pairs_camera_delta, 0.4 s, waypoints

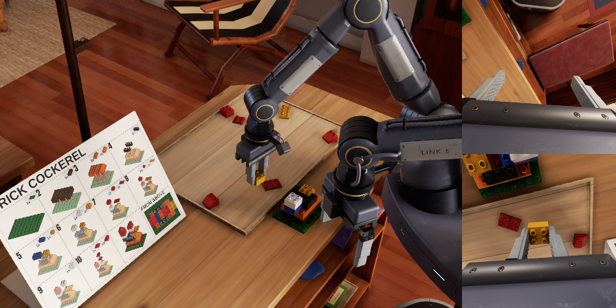R 64 55 1502, -2 77 64, -72 43 -55, 31. L 208 154 1099, -1 77 64, 38 59 -71, 110. Base. Camera 1084, 1 -77 -64

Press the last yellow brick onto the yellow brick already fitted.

R: position x=+92 y=-11 z=-34 rotation rx=+0.0 ry=-3.8 rz=-4.1 grip=-31 | L: position x=+0 y=+0 z=+0 rotation rx=+0.0 ry=-0.1 rz=+0.1 | base forward=+0 left=+0 turn_left=+0.0
